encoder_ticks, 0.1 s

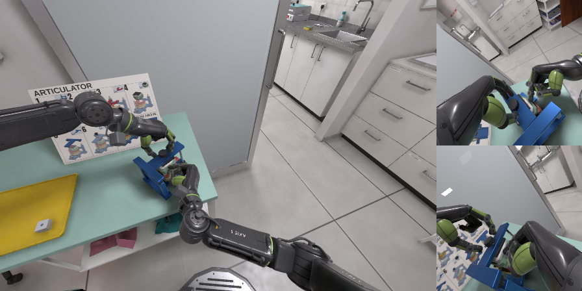R joints 26 1 -75 100 -46 -64 152, 431 186 103, 52 83 -20, 85 -53 0, 0, tips 21 44 81, 19 40 121, 6 44 74, -10 40 66, -22 39 60. L joints 105 66 -110 112 99 -45 -9, 458 219 154, 0 -1 -100, -63 78 0, 35, tips 15 -22 124, 24 -72 126, 6 -72 125, -10 -40 66, -21 -39 59. Torso joints 448. Base. Camera 102 8 568, 69 4 -72, 7 -100 0
2340,2065,1196,3190,1527,1324,3774,0,21,44,81,19,40,121,6,44,74,-10,40,66,-22,39,60,3245,2796,798,3325,3173,1533,1951,35,15,-22,124,24,-72,126,6,-72,125,-10,-40,66,-21,-39,59,448,0,0,2048

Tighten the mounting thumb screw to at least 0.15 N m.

2341,2065,1196,3191,1529,1322,3771,0,21,44,81,17,41,121,7,44,74,-10,40,67,-22,39,60,3296,2795,744,3402,2954,1529,2326,35,15,-22,124,24,-72,126,6,-72,125,-10,-41,66,-21,-39,59,447,0,0,2048
